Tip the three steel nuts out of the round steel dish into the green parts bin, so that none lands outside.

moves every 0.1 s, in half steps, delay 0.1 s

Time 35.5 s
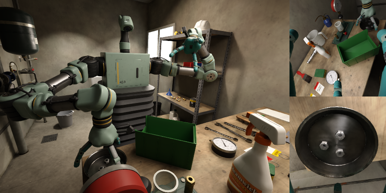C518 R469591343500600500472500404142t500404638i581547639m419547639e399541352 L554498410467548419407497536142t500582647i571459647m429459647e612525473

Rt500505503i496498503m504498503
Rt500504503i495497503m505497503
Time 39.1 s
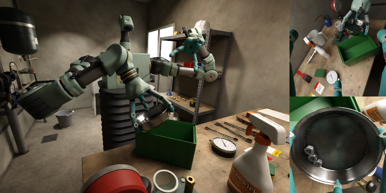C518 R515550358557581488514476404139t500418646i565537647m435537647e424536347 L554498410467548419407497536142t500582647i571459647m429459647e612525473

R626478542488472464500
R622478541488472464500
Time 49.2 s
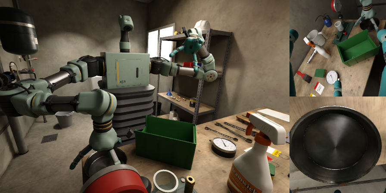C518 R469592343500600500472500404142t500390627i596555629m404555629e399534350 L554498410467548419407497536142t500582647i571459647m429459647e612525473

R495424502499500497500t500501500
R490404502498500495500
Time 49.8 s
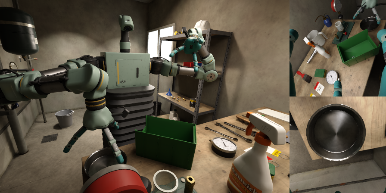C518 R465571343512599498472501404142t500392627i596555629m404555628e389525352 L554498410467548419407497536142t500582647i571459647m429459647e612525473

R445412511493500457500
R445414511493500456500
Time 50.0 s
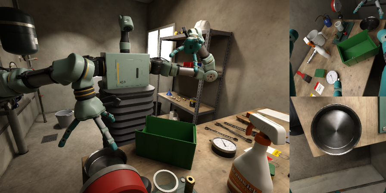C518 R461564344524597496473503404142t500392627i596555629m404555628e380524357 L554498410467548419407497536142t500582647i571459647m429459647e612525473

R447418511493500457500
R451422511494500460500
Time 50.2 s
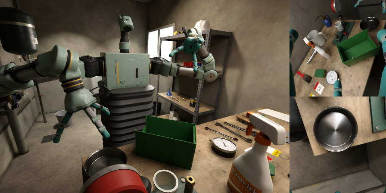C518 R457557345535593494473504404142t500392627i596555629m404555628e371523362 L554498410467548419407497536142t500582647i571459647m429459647e612525473

R458432510494500464500
R465444509495500472500
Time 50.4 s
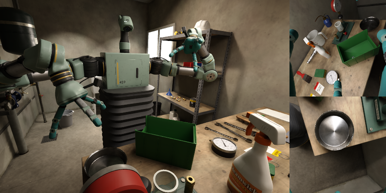C518 R454551345545589492473505404142t500392627i596555629m404555628e364522368 L554498410467548419407497536142t500582647i571459647m429459647e612525473

R478462506496500481500
hold
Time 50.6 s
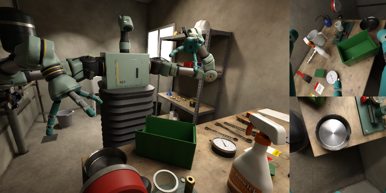C518 R452547346551586491474506404142t500392627i596555629m404555628e360521372 L554497410467548419407498536142t500582647i571459647m429459647e612525473

hold
hold
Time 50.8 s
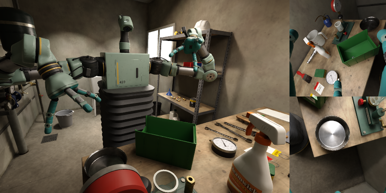C518 R452547346552585491474506404142t500392627i596555629m404555628e359521373 L554498410467548419407498536142t500582647i571459647m429459647e612525473

hold
hold
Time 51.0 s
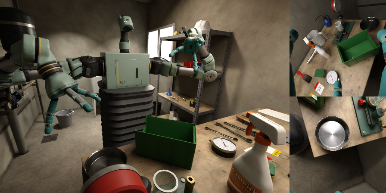C518 R452547346552585491474506404142t500392627i596555629m404555628e359521373 L554498409467548419407497536142t500582647i571459647m429459647e612525473

hold
hold
R498500504
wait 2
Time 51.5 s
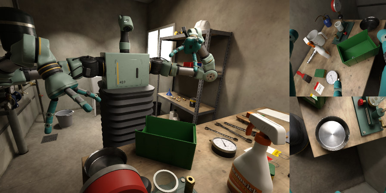C518 R452547346552585491474506404142t500392627i596555629m404555628e358521373 L554498410467548419407497536142t500582647i571459647m429459647e612525473

hold
hold
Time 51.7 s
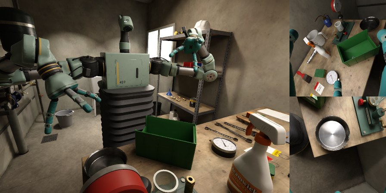C518 R451547346552585491474506404142t500392627i596555629m404555628e358521373 L554498410467548419407497536142t500582647i571459647m429459647e612525473

hold
hold
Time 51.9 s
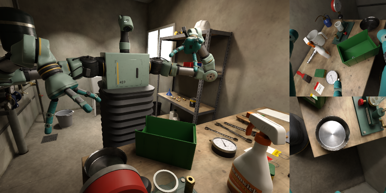C518 R451547346552585491474506404142t500392627i596555629m404555628e358521373 L554498410467548419407497536142t500582647i571459647m429459647e612525473

hold
hold
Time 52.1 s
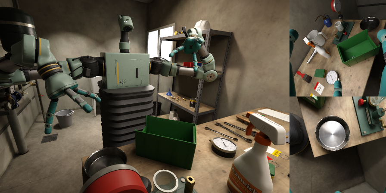C518 R451547346552585491474506404142t500392627i596555629m404555628e358521373 L554498410467548419407497536142t500582647i571459647m429459647e612525473

hold
hold
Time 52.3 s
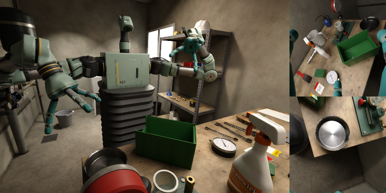C518 R451547346552585491474506404142t500392627i596555629m404555628e358521373 L554498410467548419407497536142t500582647i571459647m429459647e612525473

done
